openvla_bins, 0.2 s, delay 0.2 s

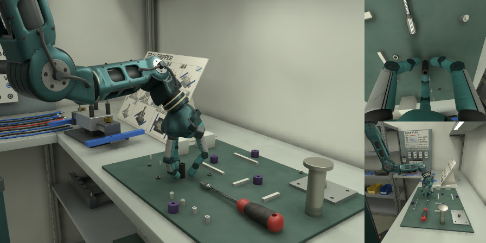R 0 117 860, 0 97 26, -99 -3 10, 27, tips 0 -22 152, 19 11 152, -19 11 153. Base. Camera 361, 0 -97 -26

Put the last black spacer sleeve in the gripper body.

128 128 128 128 128 128 30 128 130 128 126 127 128 130 127 128 128 128 128
